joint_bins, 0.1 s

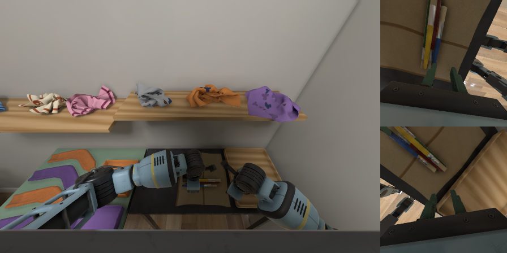R joints 24 33 -41 124 24 -99 -3, 354 -188 92, 27 1 -96, 77 -60 21, 34. L joints 61 10 -80 91 51 -92 -13, 368 -12 64, 0 1 -100, -100 0 0, 34. Torso joints 508. Base. Head 0 42. Camera 110 0 680, 74 0 -67, 0 -100 0

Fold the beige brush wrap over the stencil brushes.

132 127 124 125 132 127 119 80 127 130 128 131 127 128 129 78 128 128 128 128 128 128
